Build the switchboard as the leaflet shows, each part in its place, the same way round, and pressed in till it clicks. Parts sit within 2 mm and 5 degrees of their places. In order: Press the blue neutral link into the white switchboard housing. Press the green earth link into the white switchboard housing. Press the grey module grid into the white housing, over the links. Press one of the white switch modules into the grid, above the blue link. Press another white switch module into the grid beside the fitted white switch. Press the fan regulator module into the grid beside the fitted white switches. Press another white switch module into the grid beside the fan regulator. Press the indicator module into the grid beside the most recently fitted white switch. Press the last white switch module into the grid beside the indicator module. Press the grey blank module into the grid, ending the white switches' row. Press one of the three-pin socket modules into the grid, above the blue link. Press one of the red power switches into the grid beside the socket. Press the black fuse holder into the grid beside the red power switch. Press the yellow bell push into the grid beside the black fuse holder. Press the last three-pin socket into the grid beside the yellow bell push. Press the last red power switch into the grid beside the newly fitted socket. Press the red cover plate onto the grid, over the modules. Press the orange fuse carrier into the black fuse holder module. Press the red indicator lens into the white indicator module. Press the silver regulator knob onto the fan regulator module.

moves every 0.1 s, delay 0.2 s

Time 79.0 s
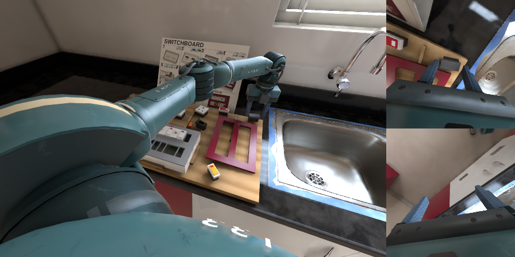C543 R659545188500600501432499573110e599505230 L568605379501600499599499488055e503547341 E547543

L499500500500500500500
hold
L498498499500502500500
L489488494500508500500
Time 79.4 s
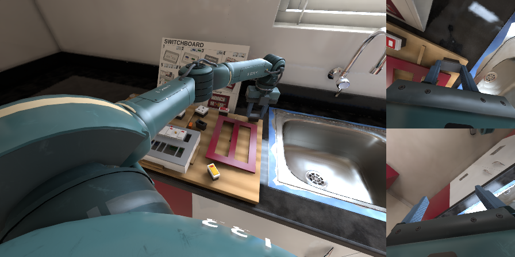C543 R659545188500600501432499573110e599505230 L568606379501600500599499488044e503547341 E547543

L477478489500516500500
L465480483499525500500
L457487477499532500500
L451490474499535500500
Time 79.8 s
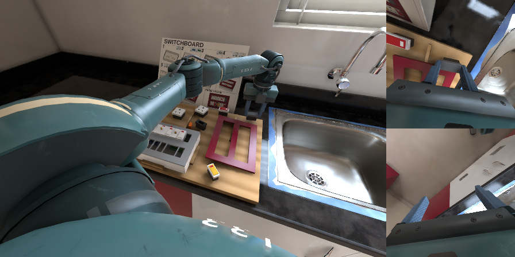C543 R659545188500600501432499573110e599505230 L563601377501600501597499476044e493546345 E547543

L448490473499537500500
L447490472499539501500
L446490472499540501500
L446490472499539501500
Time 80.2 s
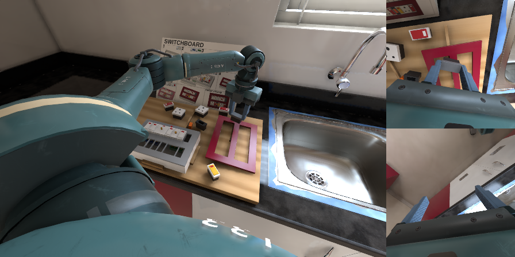C543 R659545188500600501432499573110e599505230 L542596366502600500572499431044e467545351 E547543

L446490472499539501500
L446490472499539501500
L446490472499539500500
L454495477499534500500
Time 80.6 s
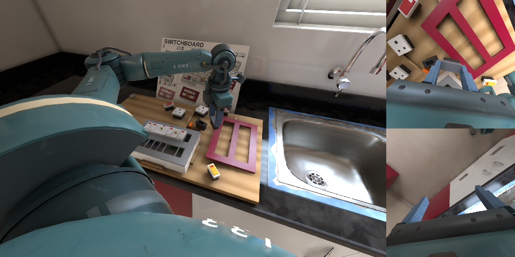C543 R659545188500600501432499573110e599505230 L518591354501600500520500402044e443542347 E547543

L466503482499525501500
L481505489499515501500
L493503496
L499500500500501500500
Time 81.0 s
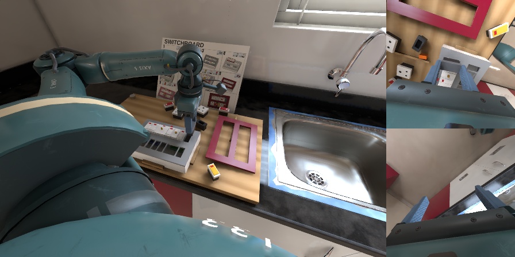C543 R659545188500600501432499573110e599505230 L499590344501600500471500404044e423540338 E547543

hold
hold
L500505501
L500510501
L500512501
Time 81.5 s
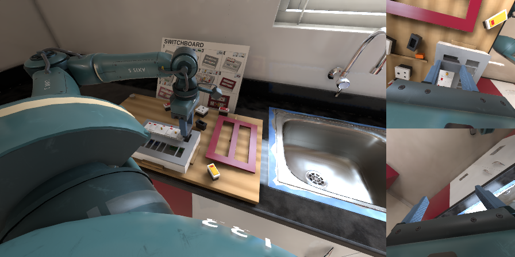C543 R659545188500600501432499573110e599505230 L497590343501600499466500406044e421540337 E547543

L500511500
L500511500
L500511500
L500511500
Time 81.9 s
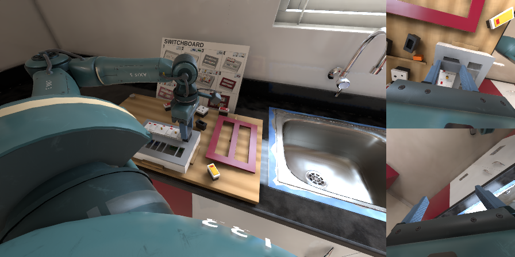C543 R659545188500600501432499573110e599505230 L497595344501600499466500406044e421540337 E547543

L500511500
L500511500
L500511500
L500512500
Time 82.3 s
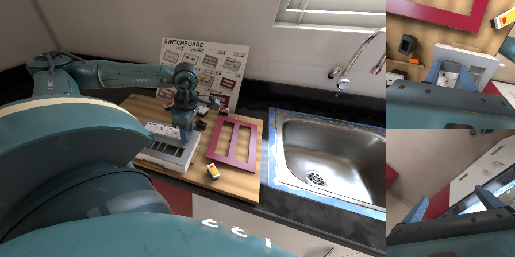C543 R659545188500600501432499573110e599505230 L497600344501600499466500406044e421541337 E547543

hold
hold
hold
L500506500
L500502500500500500510
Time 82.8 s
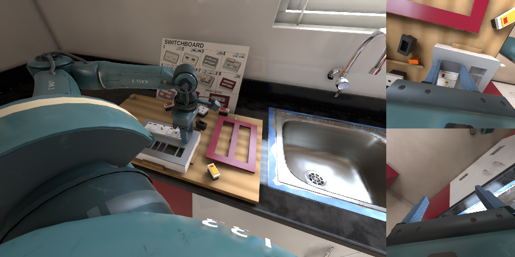C543 R659545188500600501432499573110e599505231 L497600344501600500466500406044e421541337 E547543

L500501500500500500508
hold
L500499500
L500496500
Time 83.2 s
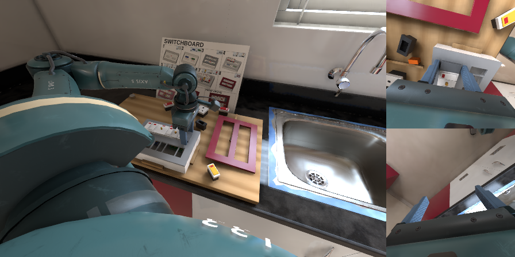C543 R659545188500600501432500573110e599505230 L497601343501600500466500406052e421541337 E547543

L500483502
L499471505
L497471512500501500500
L495479520500501500503
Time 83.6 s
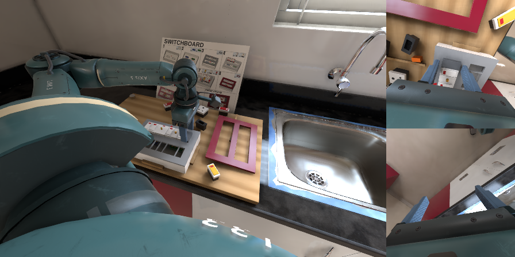C543 R659545188500600501432500573110e599505230 L497595344501600500466500406052e421540337 E547543

L493490529500502500500
L490500537
L489508545500502500500
L488514551500503500500
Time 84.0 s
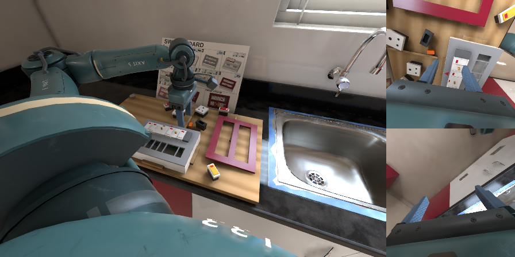C543 R659545188500600501432499573110e599505230 L494588355502600500464500407055e420539336 E547543

L487517553500503501500
L487518551500503501500
L490519541501503500500e510502507
L493520529e508501506
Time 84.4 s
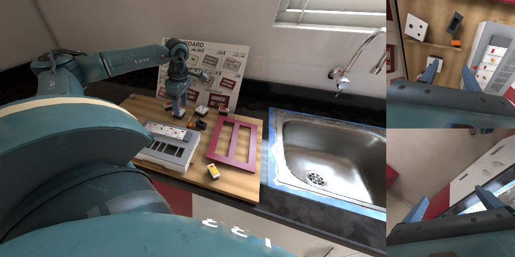C543 R659545188500600501432499573110e599505230 L489594377501600499461499408055e423541338 E547543

L496512515
L499504505
hold
hold
